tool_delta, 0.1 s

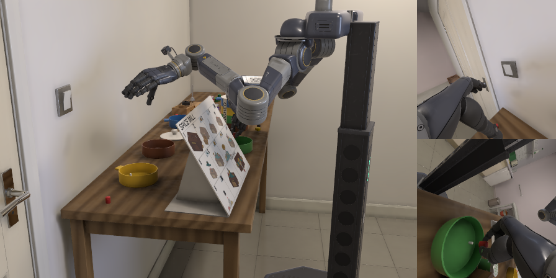R 109 517 1822, -36 88 -30, 63 0 -78, 3, tips 16 34 124, 16 58 125, 6 45 62, -10 42 56, -22 41 51. L -227 285 1437, -56 82 -8, 50 42 76, 96, tips 15 12 123, 21 -106 124, 4 -106 125, -13 -107 122, -28 -104 102. Base. Camera 596, 0 28 96, 100 0 0

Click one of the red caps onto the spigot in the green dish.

R495507513496500492497t501512497i502489496m500500500r500500500l501499500 L500500500m500500500
